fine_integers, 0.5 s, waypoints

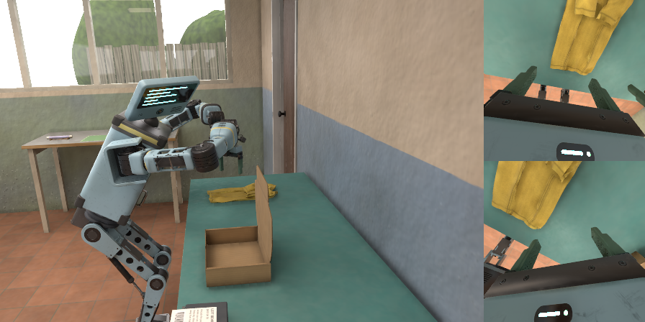R 492 -102 185, 0 0 -100, 77 -64 0, 98. L 442 109 194, -1 -14 -99, 10 -99 13, 101. Base. Camera 392 -1763 693, 9 96 -27, 99 -10 -3
49186,-10199,18528,-28424,-13295,-50,9847,44171,10908,19368,30020,1466,-206,10110,0,0,0

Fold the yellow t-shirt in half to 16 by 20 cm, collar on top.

48180,-9273,18030,-28813,-12443,-238,8647,44991,10726,18694,30145,1363,-279,8710,-3,-2,0
